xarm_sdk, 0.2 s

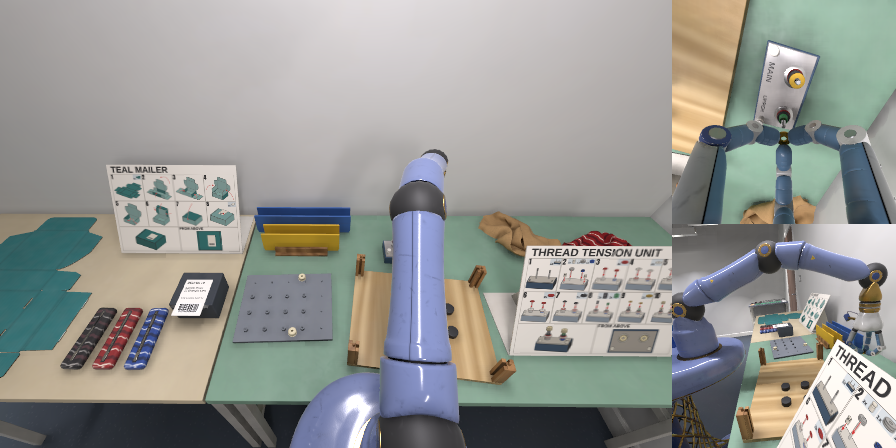R 581 -329 110, -1 0 -100, 83 -55 -1, 12, tips 0 -14 132, 12 7 133, -12 7 133. Base. Camera 18 125 789, 69 -22 -69, -31 -95 0
arm.set_servo_cartesian([581.1, -329.4, 110.3, -179.6, 0.3, 56.3])
arm.set_gripper_position(70)
arm.move_thumb(0.0, -13.8, 132.5)
arm.move_index(12.2, 6.8, 132.5)
arm.move_middle(-12.0, 6.8, 132.8)
base.move(0.0, 0.0, 0.0)

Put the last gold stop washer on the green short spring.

arm.set_servo_cartesian([580.7, -327.7, 100.0, -179.6, 0.3, 56.3])
arm.set_gripper_position(0)
arm.move_thumb(0.0, -11.1, 130.6)
arm.move_index(7.2, 4.9, 129.4)
arm.move_middle(-7.7, 4.4, 129.8)
